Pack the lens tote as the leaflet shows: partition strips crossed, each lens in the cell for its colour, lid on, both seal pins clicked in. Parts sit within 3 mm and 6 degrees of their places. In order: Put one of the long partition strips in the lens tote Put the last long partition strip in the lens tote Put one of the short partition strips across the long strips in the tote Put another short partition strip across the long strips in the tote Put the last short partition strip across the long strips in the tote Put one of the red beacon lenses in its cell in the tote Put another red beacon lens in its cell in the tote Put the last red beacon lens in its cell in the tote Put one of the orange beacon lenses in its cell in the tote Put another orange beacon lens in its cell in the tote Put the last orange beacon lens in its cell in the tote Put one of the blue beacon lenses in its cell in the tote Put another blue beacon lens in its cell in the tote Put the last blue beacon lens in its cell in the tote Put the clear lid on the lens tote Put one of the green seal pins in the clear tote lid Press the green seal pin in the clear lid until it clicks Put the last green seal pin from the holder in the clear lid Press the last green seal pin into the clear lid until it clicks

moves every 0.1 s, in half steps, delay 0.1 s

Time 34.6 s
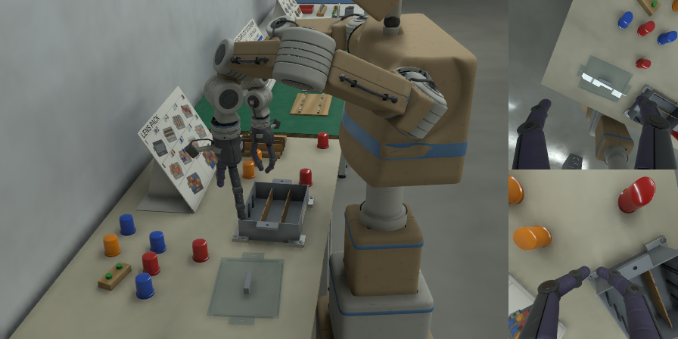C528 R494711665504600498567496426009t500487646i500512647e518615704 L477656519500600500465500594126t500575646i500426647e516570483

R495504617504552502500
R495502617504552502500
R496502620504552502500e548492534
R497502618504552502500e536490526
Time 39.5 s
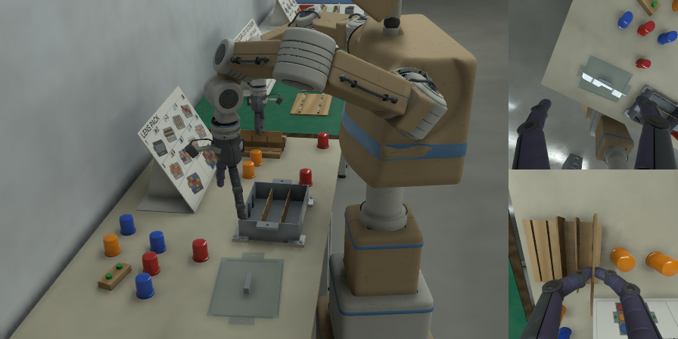C528 R490709724500600500481500402000t500493645i500506646e538612719 L477656519500600500465500594126t500575646i500426647e516571483

R509474448500504500500
R510476415499506502500e501490503
R512486394497508501500e488492496
R514492379497510501500
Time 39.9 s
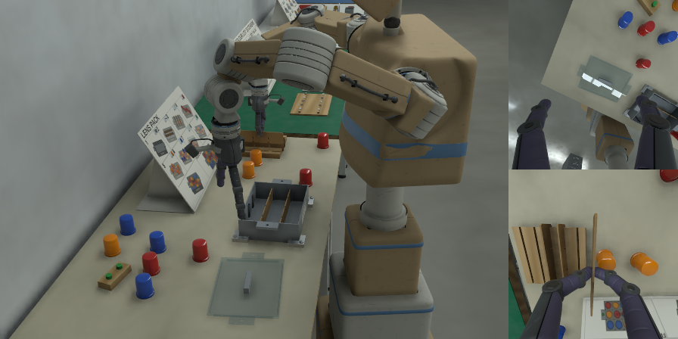C528 R492705709499600500477500403000t500493645i500506646e539610720 L477656519500600500465500594126t500575646i500426647e516570483

R516496378496510500500
R514496377496510500500
R514496381496510498500
R515496379498510499500
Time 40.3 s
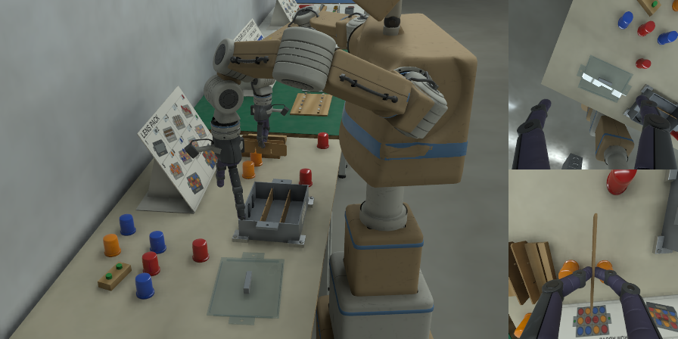C528 R495705684499600499470498405000t500493645i500506646e532612716 L477656519500600500465500594126t500575646i500426647e515570483

R515498379497510501500
R514496381497510501500e433512447
R514496381496510500500e428506435
R514496377496510500500e422496424
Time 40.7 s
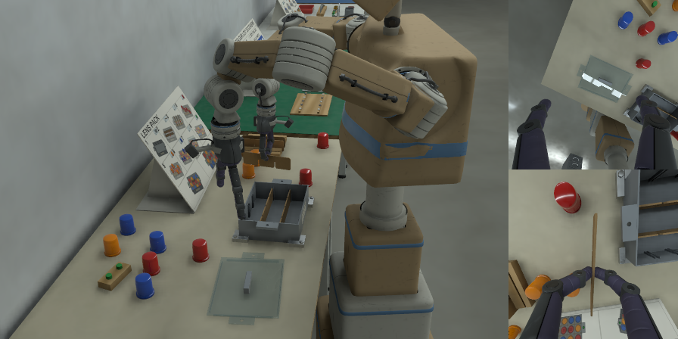C528 R497705660498600498464497407000t500493645i500506646e519614706 L477656519500600500465500594126t500575646i500426647e515570483

R515496379496510500500e427500415
R514496381497510501500e429496402
R516496382498510499500e435496394
R515496388498508499500e447494398
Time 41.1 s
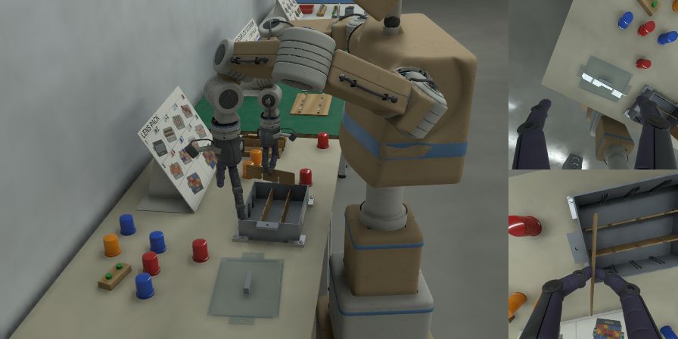C528 R500705636498600497457496410000t500493645i500506646e504613686 L477656519500600500465500594126t500575646i500426647e515570483

R513496396497508501500
R512496416497508501500e474500421
R510496433e480488433
R507498456498504499500e488486453
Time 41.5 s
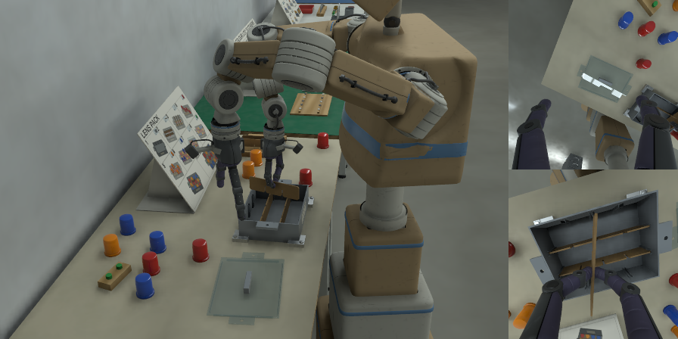C528 R502705618498600496453495412000t500493645i500506646e498612668 L477656519500600500465500594126t500575646i500426647e515570483

R503498472e494494472
R504498488e498502490
hold
hold
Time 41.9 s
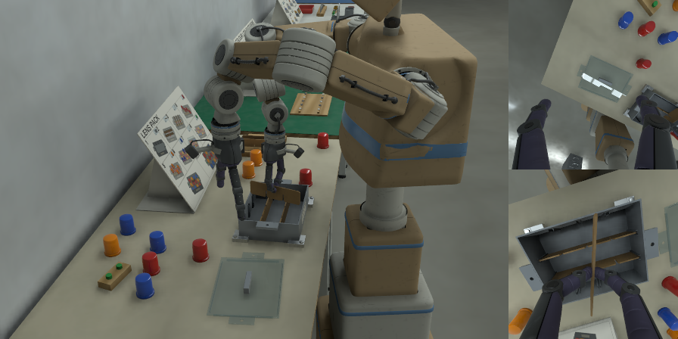C528 R502705614498600495452495412000t500493645i500506646e497611664 L477656519500600500465500594126t500575646i500426647e516570483

hold
R502496501
R502500501
R501518503499498502500
R502536505499494502500
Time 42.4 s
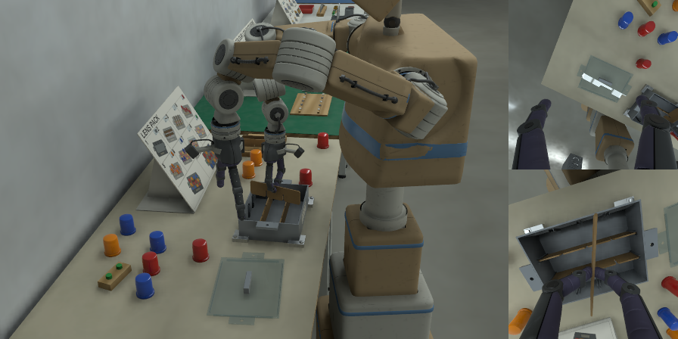C528 R502705614498600495452495412000t500493645i500506646e497613664 L477656519500600500465500594126t500575646i500426647e516570483

R500528504500484500500
R501510503500474500500
R502498501499470502500
R504496502499470502500
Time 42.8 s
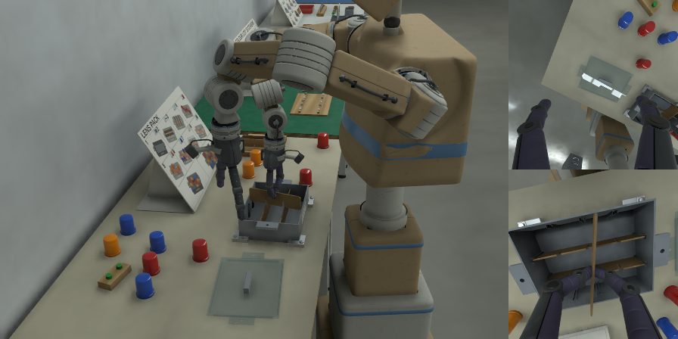C528 R502710614498600495464494407000t500493645i500506646e497615665 L477656519500600500465500594126t500575646i500426647e516570483

R502498501500476500500
R502498501500480500500
R502498501500488500500
R502496501500494500500
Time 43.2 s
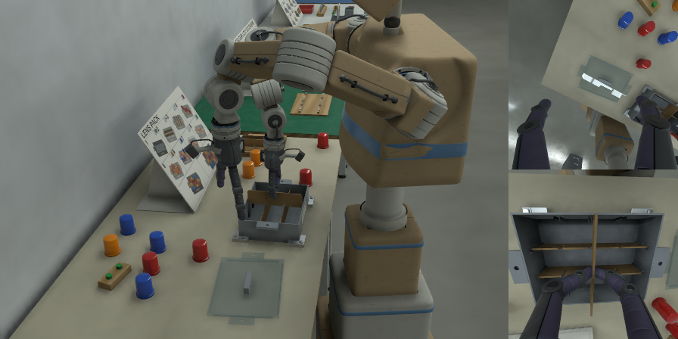C528 R502710614499600494480494402000t500493645i500506646e497615665 L477656519500600500465500594126t500575646i500426647e516570483

hold
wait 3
R504498502
R503500504
hold
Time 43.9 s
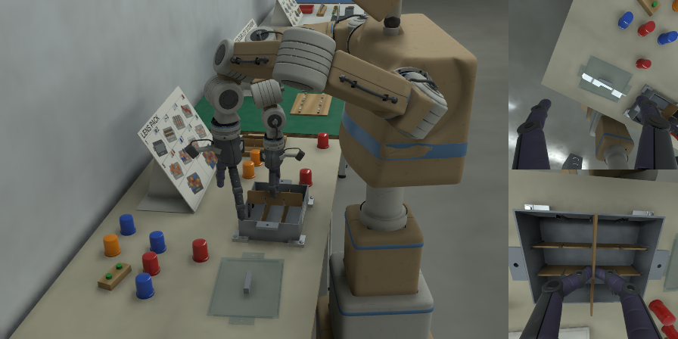C528 R502710614499600494481494402000t500493645i500506646e497615665 L477656519500600500465500594126t500575646i500426647e516570483

hold
hold
R502508501502500501500
R504520502
R504530502
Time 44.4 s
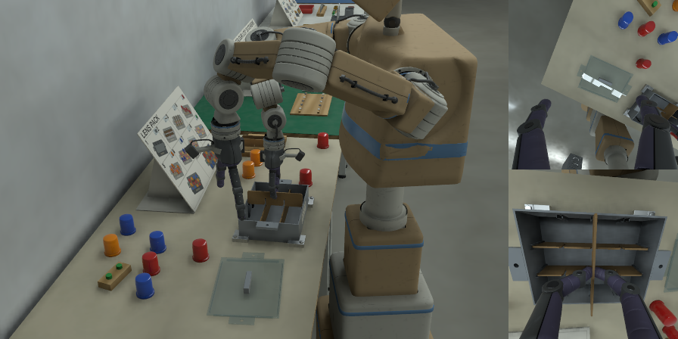C528 R502712615499600495482495402000t500493645i500506646e497616664 L477656519500600500465500594126t500575646i500426647e516570483

R504536502
R502538501
R504538502
R503526504
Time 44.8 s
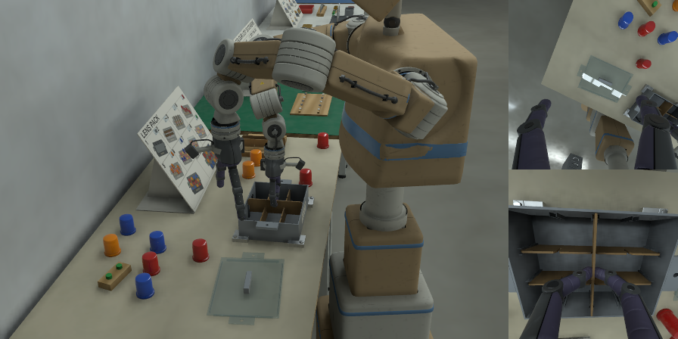C528 R502719615499600495481495402000t500493645i500506646e498622664 L477656519500600500465500594126t500575646i500426647e516570483

R502512501i500463473e499500493
Re498496495
hold
hold
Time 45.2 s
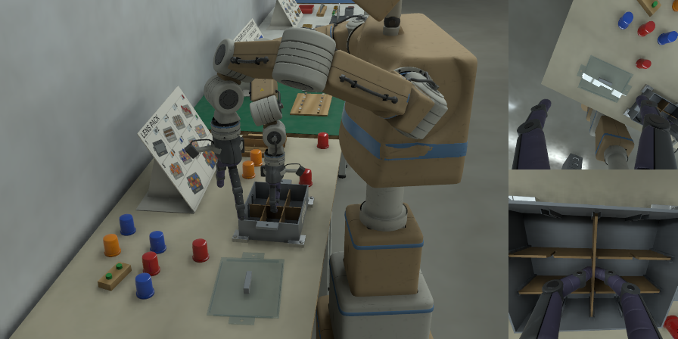C528 R502722615499600495482495402000t500493645i500506646e498622663 L477656519500600500465500594126t500575646i500426647e516570483

hold
Rt500513494i500479489
Rt500501500i500499500
Rt500498500i500502500
Rt500497500i500503500
hold
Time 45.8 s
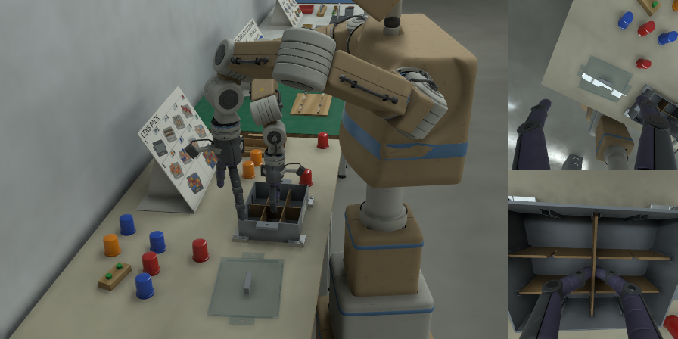C528 R502722615499600495481495402002t500491645i500509646e498622663 L477656519500600500465500594126t500575646i500426647e516570483

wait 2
Ri500502500
Rt500499500
Rt500498500i500502500
R502482501i500502500
R502454501t500498501
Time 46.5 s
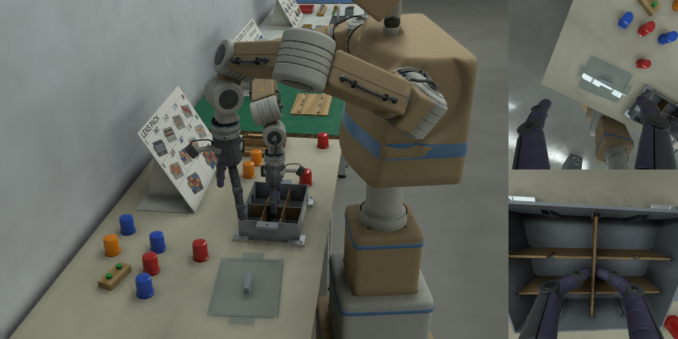C528 R502721615499600495481495402007t500488645i500511646e498622663 L477656519500600500465500594126t500575646i500426647e516570483

R501436521
R498438551
R495458583503500499500
R493482605
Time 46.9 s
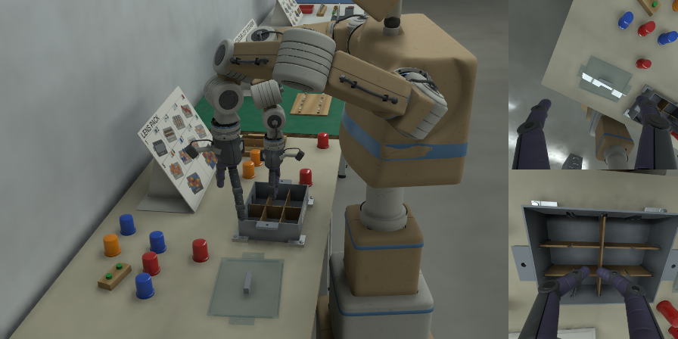C528 R501710624499600495481495402009t500487646i500512646e499614673 L477656519500600500465500594126t500575646i500426647e516570483

R493498618e540482602
R492504620
R492502620503500499500
R493502618
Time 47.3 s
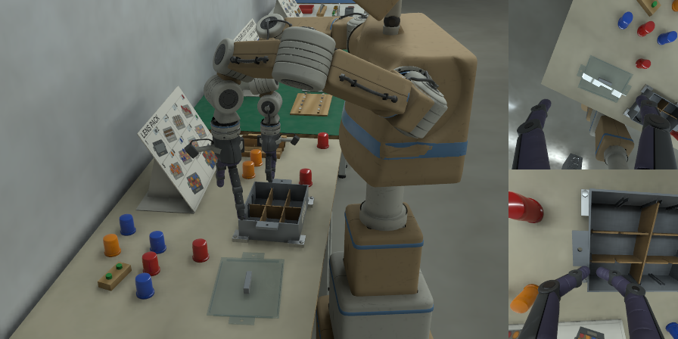C528 R499711648499600496482496402009t500487646i500512646e509611695 L477656519500600500465500594126t500575646i500426647e515570483

R491502617
R492502620502500501500
R491504622504500502500
R493502618
